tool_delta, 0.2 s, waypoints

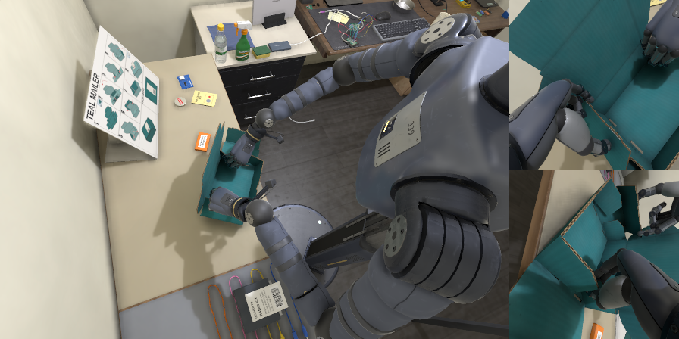R 18 890 460, -52 85 10, -20 -1 -98, 0, tips 17 43 122, 21 56 125, 5 52 125, -12 49 121, -28 50 109. L -7 813 260, -9 99 5, 82 10 -56, 49, tips 14 -3 124, 15 -90 125, 6 -44 74, -10 -40 66, -22 -39 60. Base. Camera 1747, 11 90 43, 99 -12 0

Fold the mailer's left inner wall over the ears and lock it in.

R501500502500501500500t499529484i499477488m500490495r500499500l500500500 L512496522483501504500t501500500i500500500m500500500r500500500l500500500 B500500500
